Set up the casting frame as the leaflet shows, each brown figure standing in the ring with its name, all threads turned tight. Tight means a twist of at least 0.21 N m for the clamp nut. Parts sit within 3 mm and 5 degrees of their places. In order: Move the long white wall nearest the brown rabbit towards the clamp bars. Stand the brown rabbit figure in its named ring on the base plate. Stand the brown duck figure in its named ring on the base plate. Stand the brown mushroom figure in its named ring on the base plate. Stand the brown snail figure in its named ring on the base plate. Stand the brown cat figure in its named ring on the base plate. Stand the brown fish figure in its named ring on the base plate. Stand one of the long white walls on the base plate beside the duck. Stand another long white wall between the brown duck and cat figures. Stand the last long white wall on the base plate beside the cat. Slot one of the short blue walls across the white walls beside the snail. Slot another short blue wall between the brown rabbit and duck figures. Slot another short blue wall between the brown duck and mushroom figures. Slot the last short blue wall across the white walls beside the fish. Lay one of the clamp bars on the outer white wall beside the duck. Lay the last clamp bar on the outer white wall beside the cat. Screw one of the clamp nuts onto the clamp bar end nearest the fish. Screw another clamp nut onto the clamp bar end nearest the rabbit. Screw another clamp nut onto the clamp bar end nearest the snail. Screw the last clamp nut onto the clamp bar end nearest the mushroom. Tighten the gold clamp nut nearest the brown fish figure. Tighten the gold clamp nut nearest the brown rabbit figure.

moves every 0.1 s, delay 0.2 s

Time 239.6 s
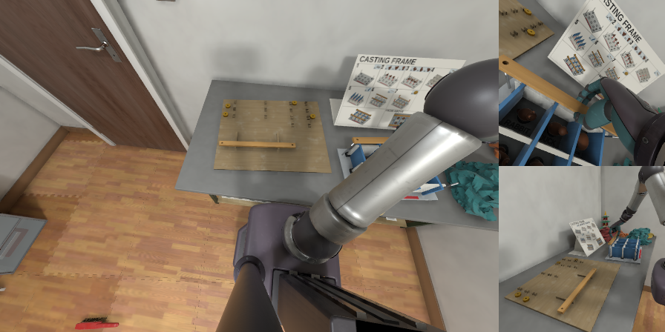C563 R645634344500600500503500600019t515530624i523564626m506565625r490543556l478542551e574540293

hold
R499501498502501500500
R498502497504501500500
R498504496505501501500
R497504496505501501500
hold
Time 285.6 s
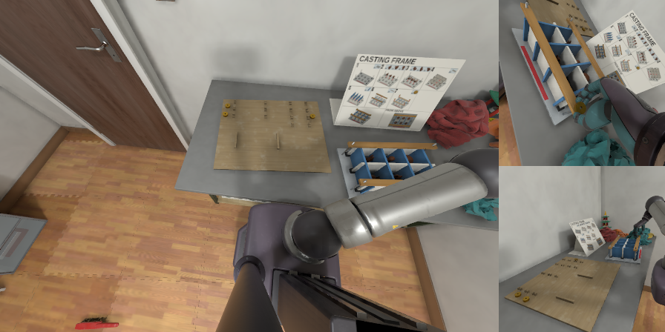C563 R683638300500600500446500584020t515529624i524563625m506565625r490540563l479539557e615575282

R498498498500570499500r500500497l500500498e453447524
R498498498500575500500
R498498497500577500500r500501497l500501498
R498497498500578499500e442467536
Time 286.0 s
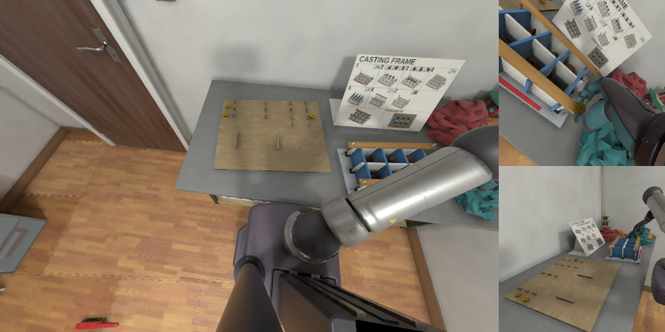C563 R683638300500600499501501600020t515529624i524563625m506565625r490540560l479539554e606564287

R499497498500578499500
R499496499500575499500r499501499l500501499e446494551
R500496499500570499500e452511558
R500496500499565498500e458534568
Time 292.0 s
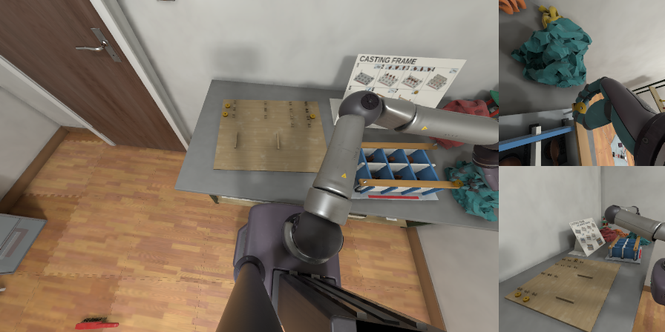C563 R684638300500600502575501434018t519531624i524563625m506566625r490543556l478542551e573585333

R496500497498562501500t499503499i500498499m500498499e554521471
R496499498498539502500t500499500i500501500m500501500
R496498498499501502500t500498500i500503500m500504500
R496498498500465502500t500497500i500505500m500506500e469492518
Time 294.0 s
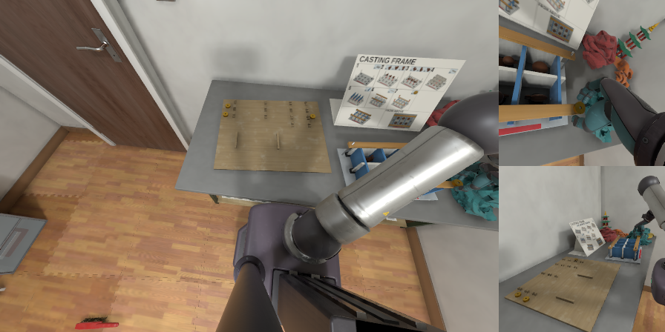C563 R683638300499600498545502589034t516522624i524572625m507572625r490540566l479539559e592552294

R500501498502423501500
R499502499501435501500t500504500i500496500m500495500
R499501499501457501500t500504500i500497500m500495500
Ri500501500
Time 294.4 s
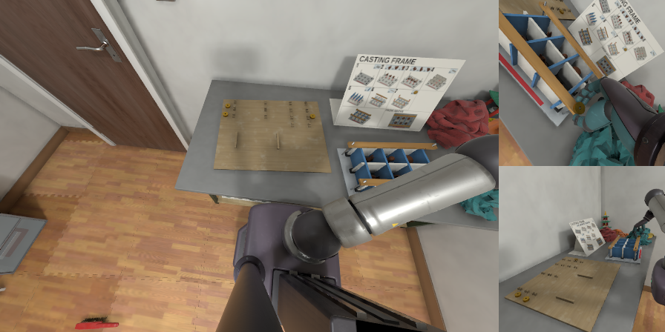C563 R684638300501600499472502596026t515525624i524565625m507568625r490540566l479539559e609567284

Rt500501500i499499500m500499500
Rt500506498i499496499m500498498r500500498l500501499
Rt501507498i499495499r500500497l501500497
Rt501508498m500496498l501501497
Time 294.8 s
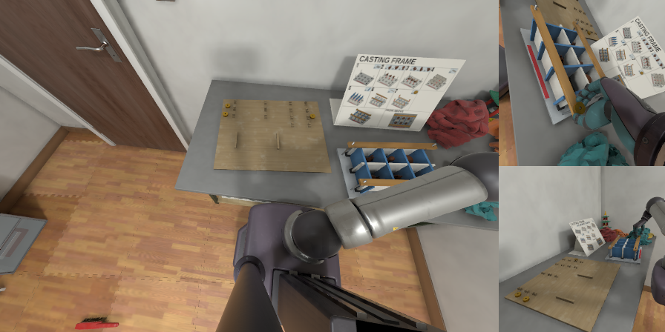C563 R683638300500600500439501579023t515527624i524565625m507565626r490540566l479539559e616577281

R498499499500509500500t501509497i499494498r500500497
R498499498500529500500t501510497m500495498r500500497l501501498
R498499498500550500500t501511497i499493498m500494498l500500498e469453513
R498498497500566499500r500500497l500500498
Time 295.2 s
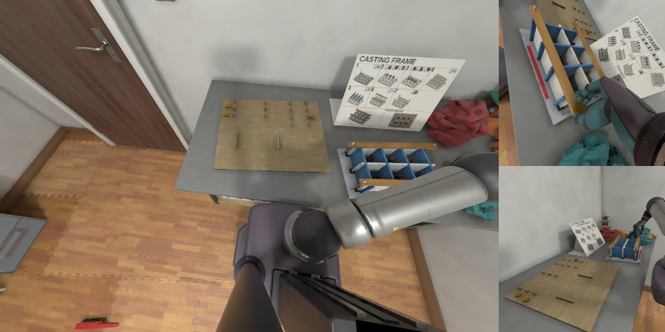C563 R683638300500600500443500582021t515528624i524564625m507564625r490540562l479540556e616577281

R498498497500574499500t502510498l500500498e450444524
R498498497500577499500r500501497l500501498
R498498497501578499500
R498498497500579499500e442469537
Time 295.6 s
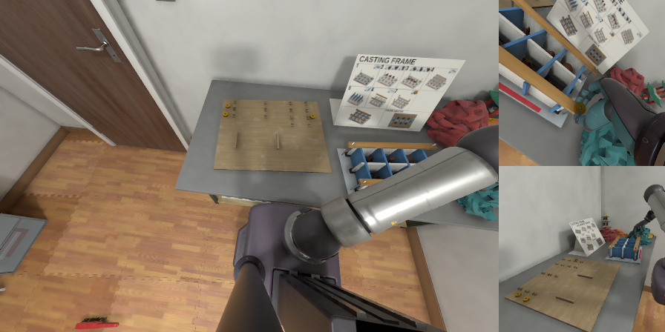C563 R683639300500600499507501600020t514529624i524564625m507564625r490540559l479540554e605562286

R499497498500578499500t503511498m499494498r500501498l500501498
R499497498500574499500
R500496499500569499500t505510498i499495499m498489496e454515561
R500496500500564498500i499492498m499492497r499501499e460538573
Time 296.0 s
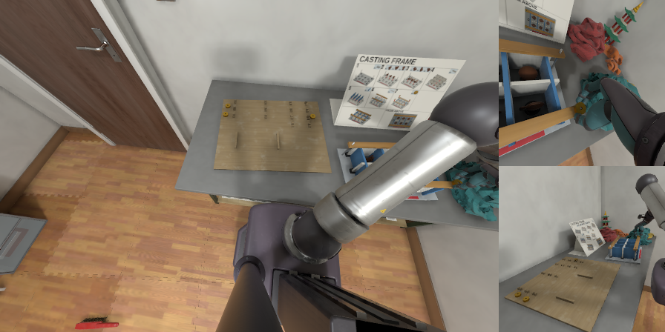C563 R683639300499600500579501561021t513529624i524564625m507567626r490542557l478541552e588550296

R499496501499562498500e466561580
R499496501499561498500t501509497m500494498e473577576
R498497501499561498500e483585563
R498498500499564498500
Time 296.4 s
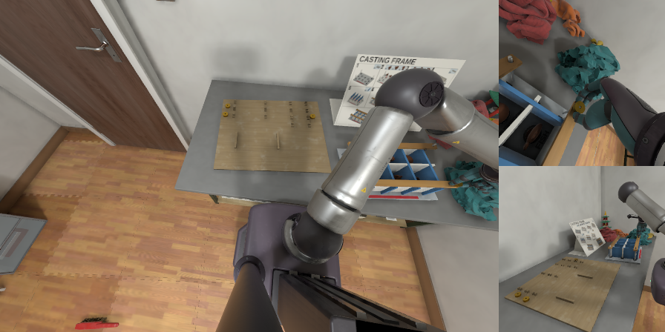C563 R683639300498600501600502503019t516530624i525565625m505563625r490542556l478542551e576558317

R498499499499568499500
R498499498499572499500e531567509
R498499498499576500500
R498499499499569500500t500505499i499495499m500497499
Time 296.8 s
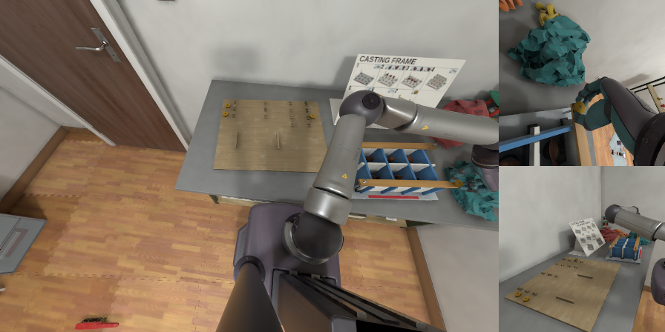C563 R683638300499600501574501433020t515530624i525565625m506563625r490542556l478542551e573584333

R499498499499552500500t500501500i500499500m500499500
R498498499499521500500t500498500i500502500m500502500e519508490
R498497499500482500500t501497500i500505500m500504500
R498497499500451500500t501495500i500507500m500507500r500499502l500499501e458484521
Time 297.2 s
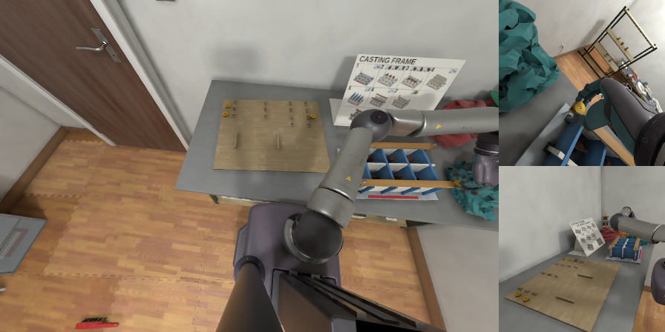C563 R683638300500600500514500401021t515528624i525565626m506564625r490542556l478542551e587597330

R497497498500433500500t500495500i499505500r500499504l500499504
R497498497499427499500t500497500r500498507l500499503e454451508
R497499498499429499500m501502500r500499506l501499505
R498499499499433498500r500500504l500500503
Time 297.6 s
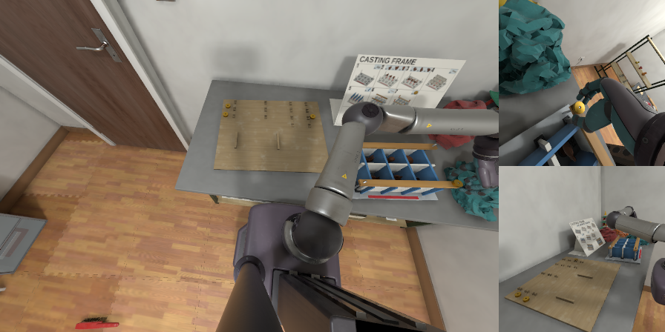C563 R684638300499600501558502418033t515523624i524571626m506570625r490541559l478541553e580593333

R499498500499436498500r500500502l500500503e497417456
R500497500500438498500r500500502l500500502
R500496500500439498500r500500502e521429431
R500496499500438498500r500500502e528445429
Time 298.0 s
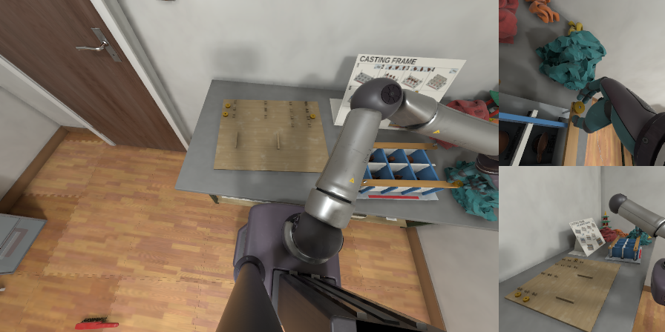C563 R683638300498600501597502478034t515522624i524571625m507572625r490541564l478540557e573571328

R500496499500435498500l501500501e536464432
R500497499501429498500e544482437
R500497498502424498500
R499498498503421498500l500499501e556516452
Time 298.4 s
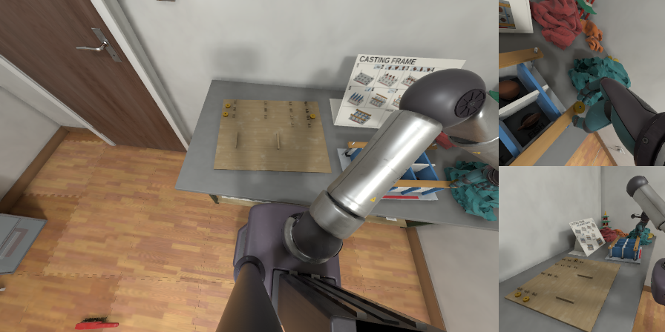C563 R683638300498600498590503544034t515522624i524571625m507572625r490540566l478540558e581552307

R499498497503420499500
R498499496502419500500
R498500496502420500500t500504500i500495500m500495500
R499501498502423501500e553563475
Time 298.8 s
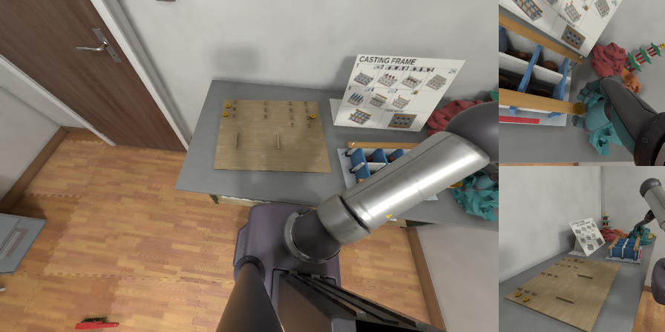C563 R684638300500600498527502596034t515522624i524571625m507572625r490540566l478539560e596555292

R499502499502433501500i500495500m500495500
R499502500501455501500t500503500i500494500m500495500
Rt500503500m500495500
Ri500497500
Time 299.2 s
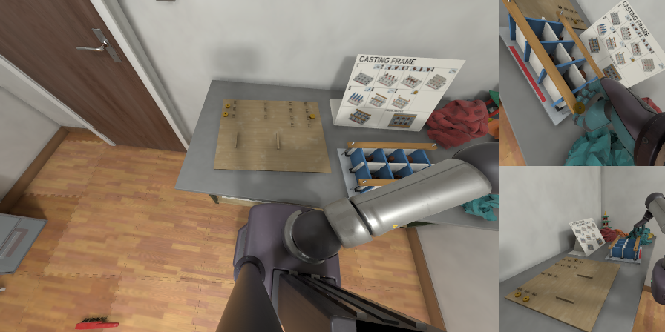C563 R683638300501600499450501587025t515526624i524566626m507567625r490540566l478539560e612571283

Rt500501500m500499499
Rt500506499i499497499m500498499r500500498l501500499
Rt501511497i499494498m500495498r500500497l501500497
R499500499500508500500t501512497
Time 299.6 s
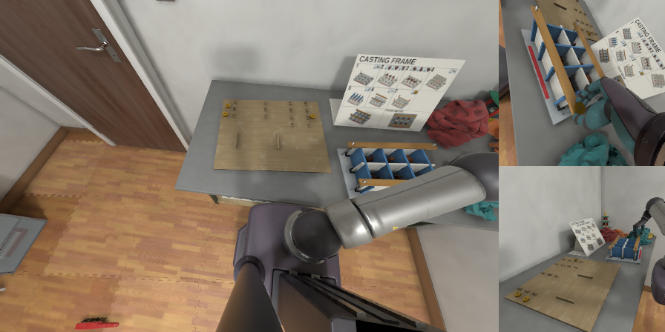C563 R683638300500600500439500579022t515527624i524563626m507564625r490540566l478539560e616578281

R499499499500528500500t501512497i499493498m499493498r500500497l501500497
R498499498500549499500t500512497i499493498r500500497l501501497
R498499498500565499500e457443518
R498499498500574499500m500493497r500500497l500500498
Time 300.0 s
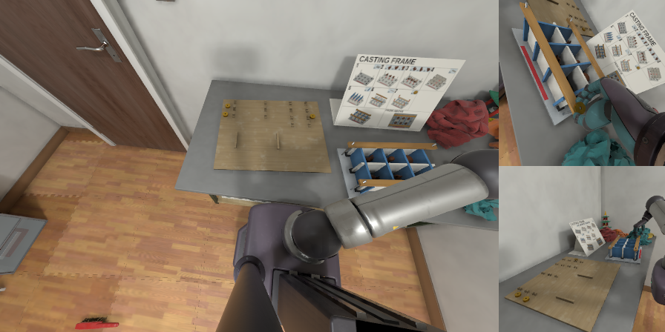C563 R683638300500600500452500587020t515529624i524563625m506564625r490540563l479539556e615575282

R498499497500578499500t501507498i499495499m500495498l500500498e445450528
R498498497500580499500t501509498m500494498r500501497l500500498
R499498497500580499500t502511498i499494499l500501498
R499498498500579499500t502512497i499494498m500492497r500501498e444482545
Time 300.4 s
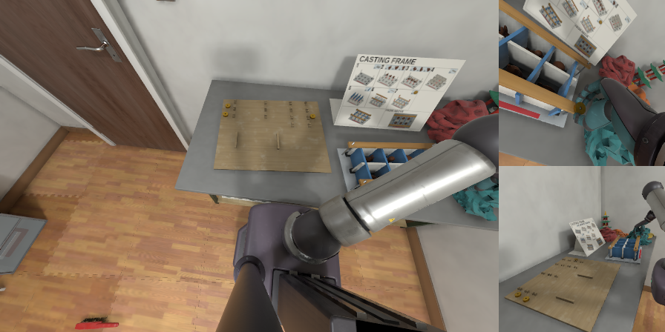C563 R683638300500600499528501596020t515528624i524562625m506564625r490540559l479540553e601558288

R500497498500573499500m499490496r500501498l500501499
R500497498500568499500t503511497i499495498m499489496l500501499e456517562
R500496499499563499500t503511497i499492498m499489496r500501499
R500496500499560498500
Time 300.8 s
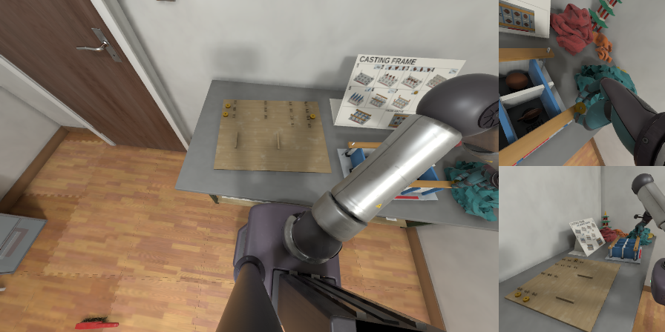C563 R683638300498600500590501544019t515530624i524563626m506565626r490541557l478541552e584550301

R499496500499560498500e474572571
R498498500498561498500t500511497m500491497r499501499e484584563
R498499499498563499500
R497500498498567499500e513581530
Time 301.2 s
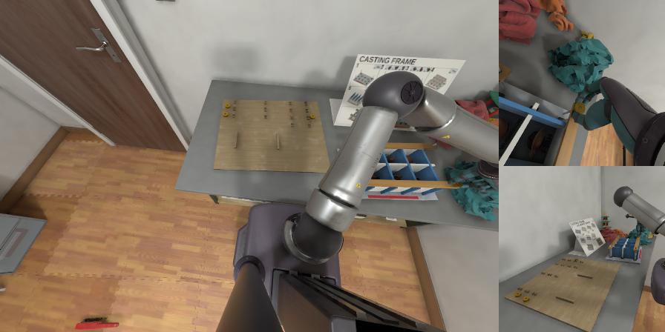C563 R684638300499600502598501479019t517529624i524563626m506564626r490542556l478541551e574563322

R497500498499572500500
R497500498499576500500e547555492
R497499498499576500500t499509498i498494498m499493497
R498499498499560500500t500503499i499498499m500498499
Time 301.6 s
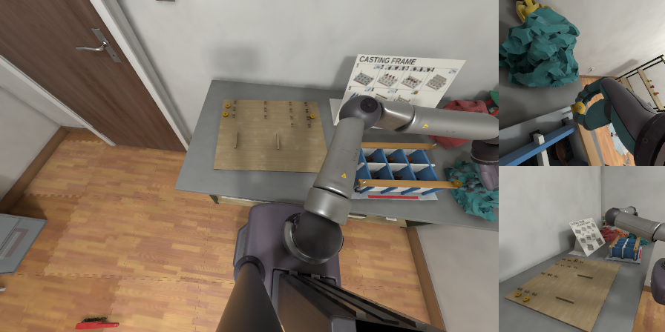C563 R684639300500600501559501419019t517529624i525563626m507564626r490543556l478541551e576589334

R497499499t501499500i500501500m500501500
R497498499500496500500t501497500i500504500m500504500
R497497499500461501500t500496500i500506500m500506500e464489520
R497497499500437500500t499493500i500510500m500507500r500500503l500500503e446478527
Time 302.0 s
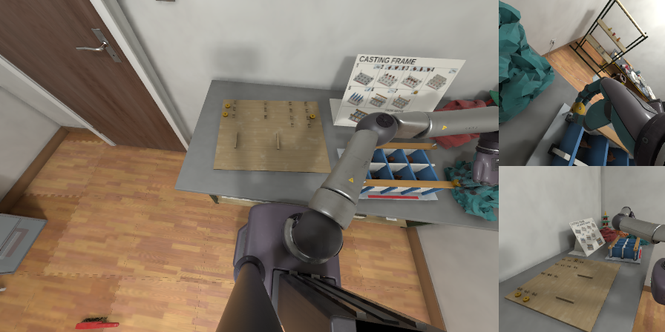C563 R683638300501600500504500400022t516527624i525564626m507565626r490543556l478541551e591598327

R497498498500427500500t499496500i500506500m500504500r500499504l500499503
R498498498499427499500r500498507l501498506e456447505
R498499498499430498500t499501500r500499504l501499504
R498499499499433498500i499499500r500501504l500500503e486422469
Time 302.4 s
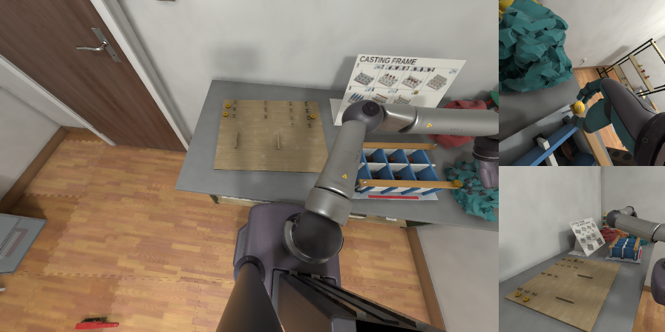C563 R684638300499600502561502421035t516522624i524572626m507572626r490542559l478541554e579592333

R499498500499436498500r500500502l500500502
R500496500499437498500r500500502
R501495500500437498500e523431426
R501495500501436497500r500500501l501500501e531449425
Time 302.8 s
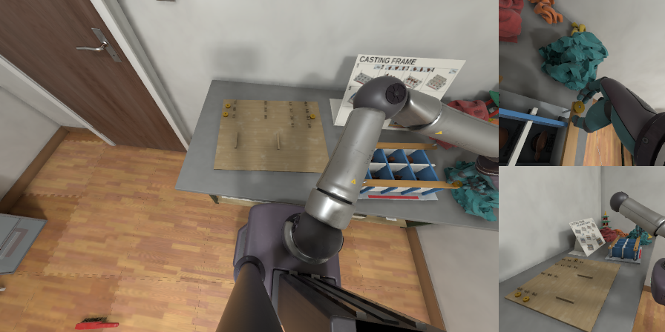C563 R683638300498600500598502482034t515523624i524571626m506572626r490541564l478540558e573569326

R500496499501431497500r500499501e539469430
R500496499502426498500e547489437
R500497498502421498500r500499501l500499501e553507446
R500497497503419498500
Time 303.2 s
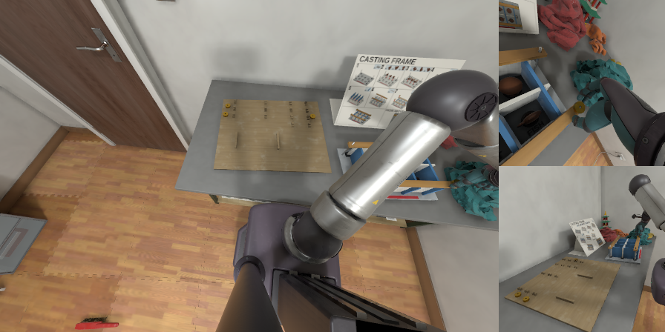C563 R683638300498600498587503550034t515523624i523571626m506572626r490541565l479540559e582551305

R499498496503418499500
R498499496502418500500t500505500i500494500m500494500e558547467
R498500497502421500500e555557474
R499502500502425501500i500494499m500494499
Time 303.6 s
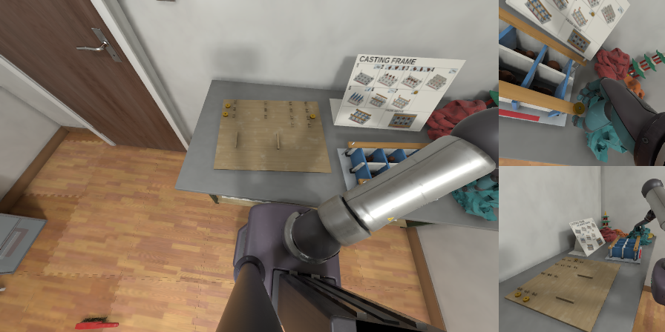C563 R683638300500600498518502598034t515523624i523571626m506572626r490540566l478539560e598555289

R499502500501442501500t500504500i500495499m500495499
R499502499501464501500t500499500i500499500m500499500
Rt500505499i500497500m500498500r500500499l501500499
Rt500510497i499495498m500496498r500500497l501500497
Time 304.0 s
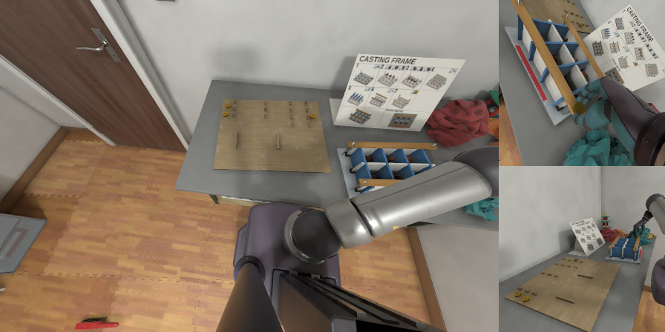C563 R683638300501600499446501584023t515527624i524565625m506565625r490540566l478539560e613573282

Rt501512497i499493498m500494497
R499500499r500500497l501500497
R499499499500501500500t501511497m500493498r500500497l501501497
R499499499500516500500
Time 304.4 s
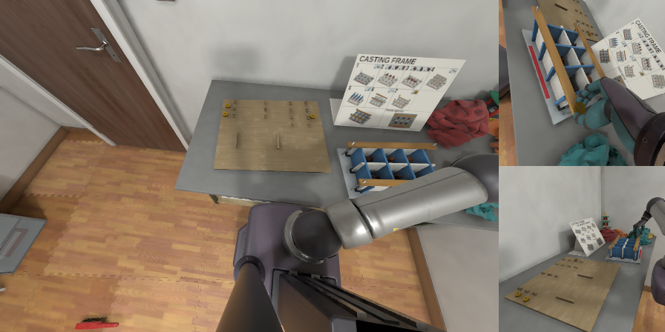C563 R683638300500600500438500579020t515529624i523564625m506565625r490540563l479539557e616577280

R498499499500537499500r500500497l500500498
R498499498500556499500r500501497l500500498e464446515
R498499498500568499500
R498499497500575500500
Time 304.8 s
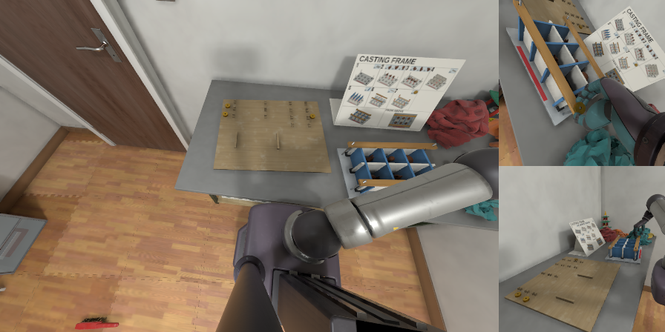C563 R683638300500600500456500590020t515529624i524564625m507565625r490540560l479539554e614573281

R498499497500578500500t502511497r500501498l500501498e444452527
R498498497500579499500
R499498498500579499500e442472540
R499497498500577499500i499494498m499492497r500501499l500501499
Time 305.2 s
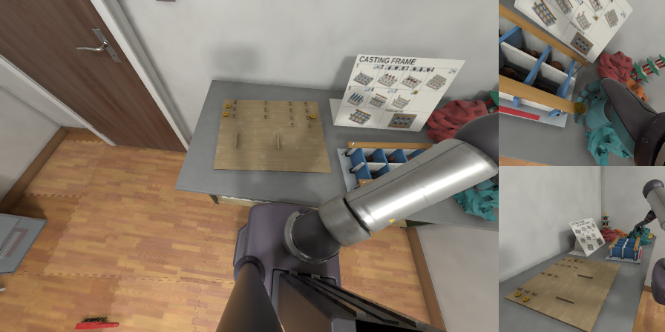C563 R683639300499600500534501594020t514529624i524563625m507565625r490541558l479540552e600556288

R500497499500572499500e451502555
R500496499500567499500t503510497m499490496r499501499
R500496500499563498500e461545576
R499495500499562498500e467565580
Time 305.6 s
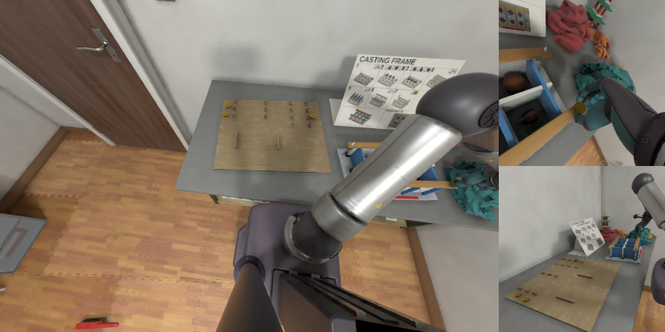C563 R683639300498600500592502540020t515530623i524564625m506565626r490542556l478541551e584550301

R499496501499561498500e475581575
R498497501499562498500e486586560
R498498500499565498500
R497499498499569499500
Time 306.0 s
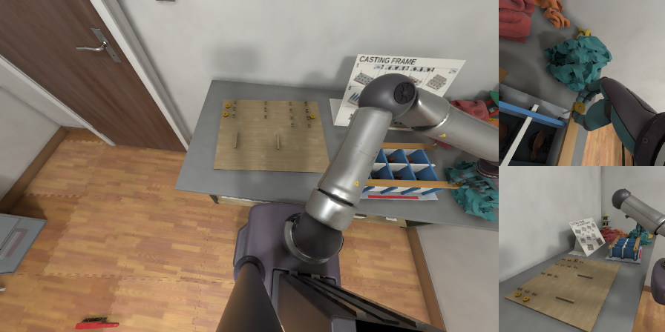C563 R684639300498600501597502474020t516529623i524564625m506565626r489542556l478541551e574566324

R497499498499574500500e535565504
R498499498499576500500t500509498m500493497r500501500
R498499499498564500500t500504499i499497499m500497499
R498498499498545500500t499500500i500501500m500501500r500499500
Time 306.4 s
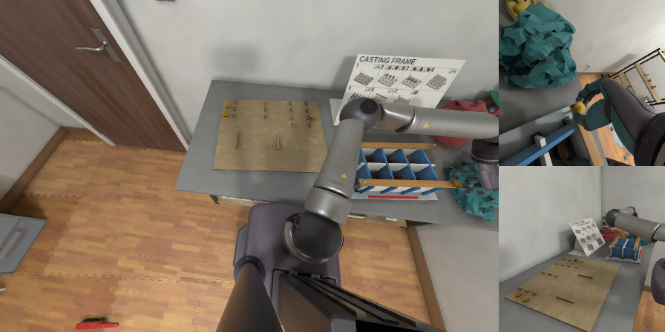C563 R683639300500600502554502416020t517529623i524564625m506564625r489542556l478541551e577590334

R498498499499526500500t500498500i500503500m500503500r500499500
R498498499t500496500i500505500m500505500
Rt500494500i500507500m500507500r500499502l500499502
Rt499494500r500499506l501498505
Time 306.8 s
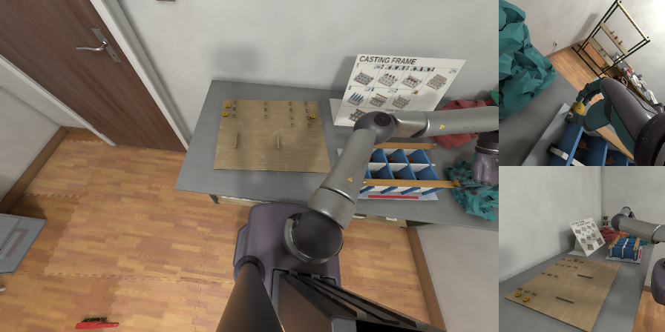C563 R683638300501600499507499400024t516527624i524566625m506566625r490542556l478541551e589597328

Rt499497500i500503500l500499504
hold
Rr500500502l500500502
R499494499r500500502
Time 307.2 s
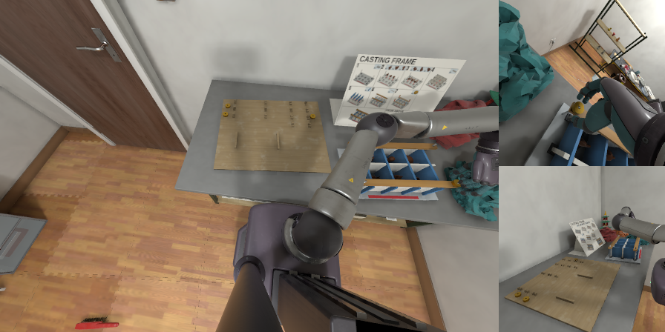C563 R683638300500600500505500400036t515522624i524572625m506572625r490541561l478540555e591597327

R499486499r500500502
R499478499r500500502l501500502
R499475499r500500502
R499479499r500500502
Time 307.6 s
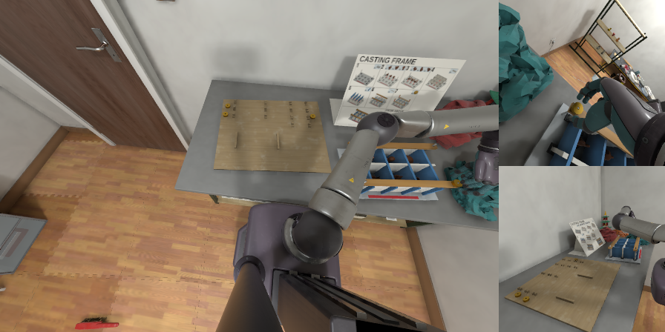C563 R683636300500600500505500400036t515522624i524572625m506572625r490541564l478540557e591597327

R499486499l500500502
hold
R499497500
hold
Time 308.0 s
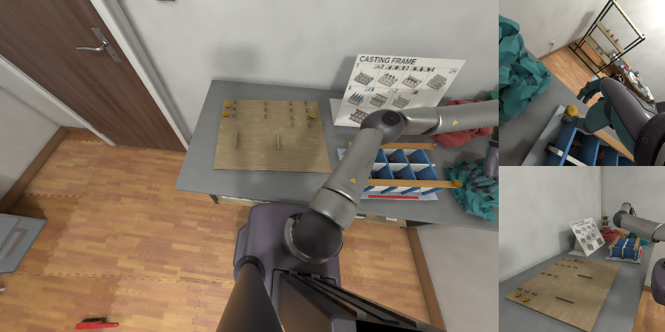C563 R683630300500600500505500400036t515522624i524572625m506572625r490541566l478539559e592593326

hold
B499502500
B496509501
B492522501
B487536502
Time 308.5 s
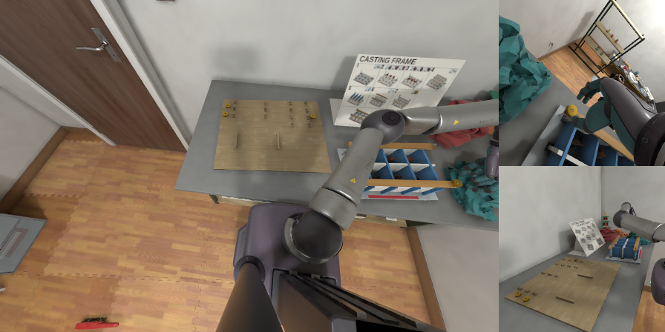C563 R683630300500600500505500400036t515522624i524572625m506572625r490541566l478539560e591593325

B483548502
B480554503
B478556503
B479554503
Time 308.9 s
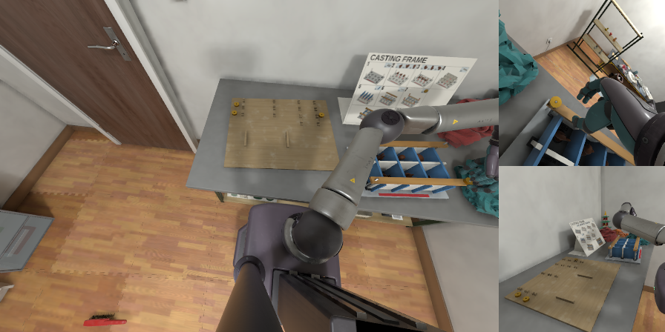C563 R683630300500600500505500400036t515522624i524572625m506572625r490541566l478539560e590593326

B482549503
B485540502
B490528502
B495514501
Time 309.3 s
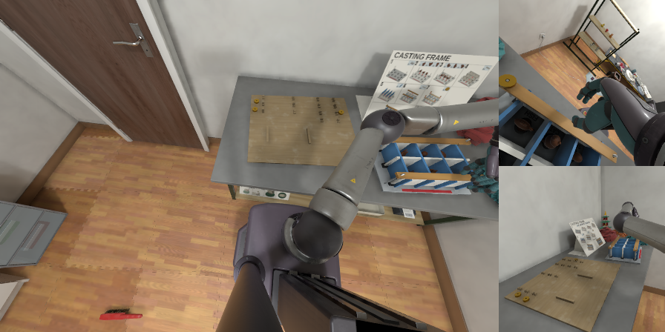C563 R684630300500600500505500400036t515522624i524572625m506572625r490541566l478539560e592593326

hold
hold
hold
hold
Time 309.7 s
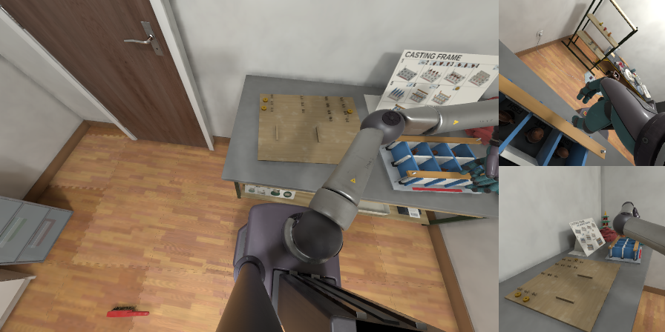C563 R684630300501600500505500400036t515522624i524572625m506572625r490541566l478539560e592593326

hold
hold
hold
R497499501500499500500
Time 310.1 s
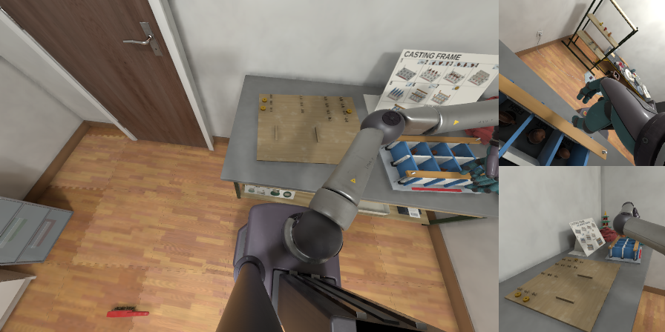C563 R683630300500600500505500400036t515522624i524572625m506572625r490541566l478539560e592593325

R493498504500497500500
R482498513500491500500
R469498522500485500500
R453499535500477500500e431493535
R441499545500471500500e414493536
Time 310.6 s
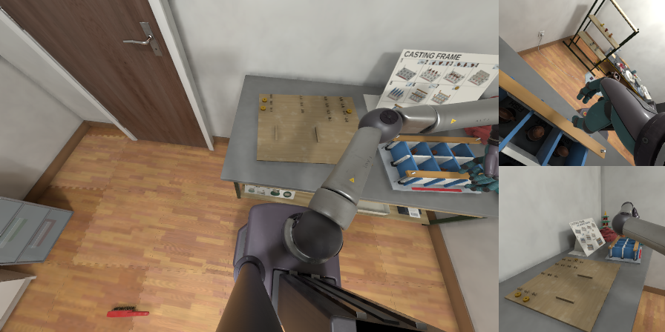C563 R682630301500600500508500400036t515522624i524572625m506572625r490541566l478539560e589593327

R432499551500466500500e402493532
R428499554500464500500t500499500i499501500m500501500
R426499555500463500500
R426499555499463500500i500501500e401489502
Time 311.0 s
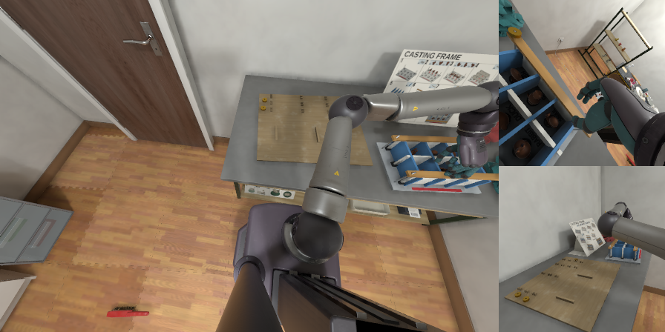C563 R666630314500600500536500407036t515522624i524572625m506572625r490541566l478539560e566590338

R426500556499462500500e406489493
R426500556500462500500e411489485
R426500556500462500500
R426500556500463500500
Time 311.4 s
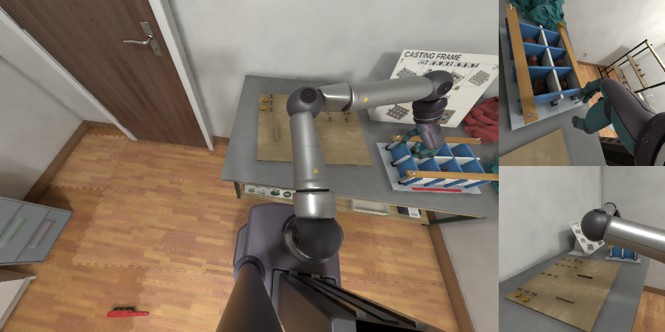C563 R644630332500600500570500429037t515521624i524573625m506573625r490541566l478539560e534586341

R427500556500463500500
R427500556500463500500e439486466
R427499556500463500500e447486465
R427499556500462500500e455486465
